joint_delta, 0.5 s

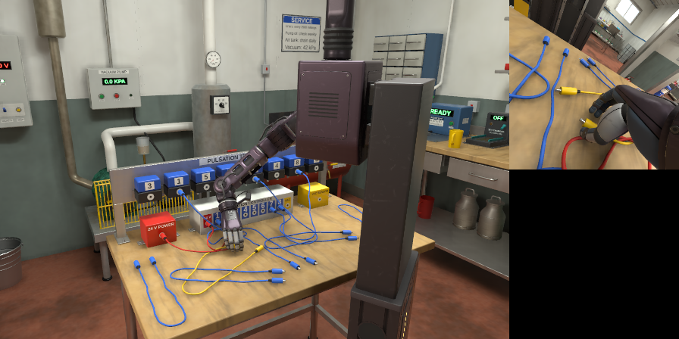R joints 56 24 -106 61 -59 62 71, 363 -70 834, -14 -1 -99, -65 75 8, 28, tips 14 19 104, 17 60 106, 3 60 106, -11 61 102, -23 61 92. Torso joints 834. Base. Camera -225 844 1414, 48 -83 -28, -86 -50 0

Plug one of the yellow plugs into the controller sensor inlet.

R497476506459506513486501t497500500i500500500m500500500r501500499l500501500
